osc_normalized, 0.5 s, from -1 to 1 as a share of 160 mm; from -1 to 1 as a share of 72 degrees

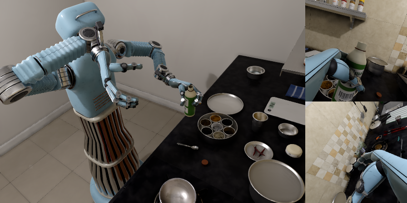R 498 -153 1342, 79 56 -26, 45 -80 -39, 108, tips 16 23 126, 25 155 127, 7 155 127, -11 156 122, -28 156 103. L 495 185 1028, 36 -74 -56, -93 -35 -13, 42, tips 17 -62 128, 24 -117 127, 6 -123 127, -12 -126 123, -28 -120 106. Camera 935 -594 1730, -52 61 -60, 80 59 -10

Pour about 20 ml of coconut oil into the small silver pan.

[0.000, 0.000, 0.000, 0.000, 0.000, 0.000, -1.00, 0.000, 0.000, 0.000, 0.000, 0.000, 0.000, 0.000, 0.000, 0.000, 0.000, 0.000, 0.000, 0.000, 0.000, 0.000, 0.285, -0.563, 0.242, 0.092, 0.004, -0.157, 0.49, -0.008, -0.002, -0.001, 0.000, 0.000, 0.000, 0.000, 0.000, 0.000, 0.000, 0.000, 0.000, 0.000, 0.000, 0.000]
